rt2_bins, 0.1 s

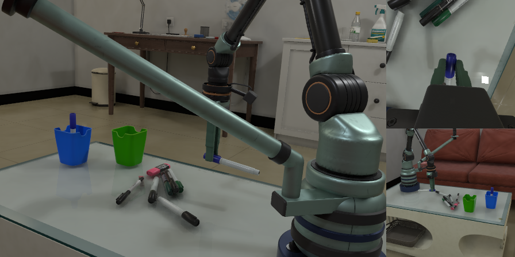R 360 100 100, 2 1 -100, 75 -66 1, 16. Camera -496 387 385, 94 -26 -24, -25 -97 6

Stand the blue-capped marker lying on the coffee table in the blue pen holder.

0 140 144 139 134 114 131 255
